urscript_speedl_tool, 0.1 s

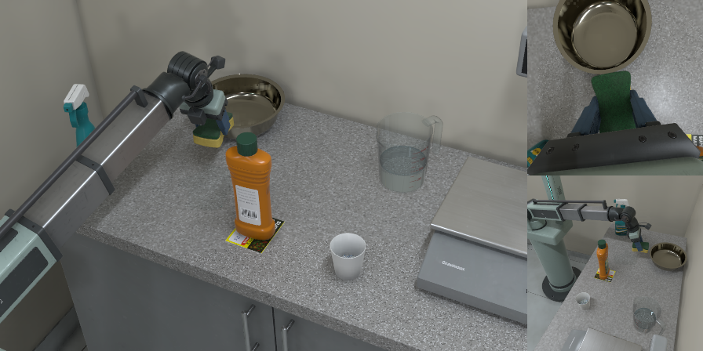R -192 1205 1573, 13 92 36, 94 0 -34, 51. Camera 2189, -4 65 76, 100 6 0

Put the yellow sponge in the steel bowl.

speedl(in_tool([0.120, -0.015, 0.050, 0.00, 0.00, 0.00]), a=5)
rq_move(122)
